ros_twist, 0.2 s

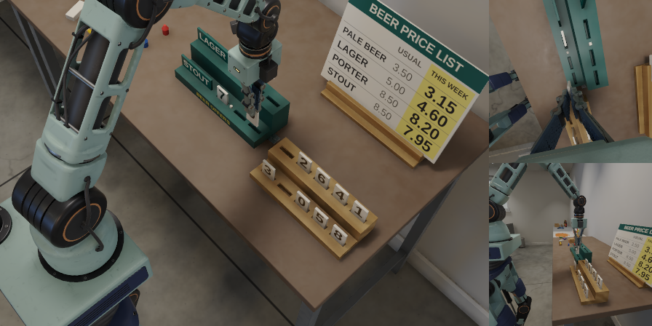R 502 60 138, 0 0 -100, 100 -1 0, 5. Base. Camera -56 -502 1145, 37 39 -84, 74 -67 1

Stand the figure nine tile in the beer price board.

twist: {linear: {x: 0.048, y: 0.181, z: -0.054}, angular: {x: 0.00, y: 0.00, z: 0.00}}
gripper: {position: 0.000}
cmd_vel: {linear: {x: 0.000, y: 0.000}, angular: {z: 0.00}}
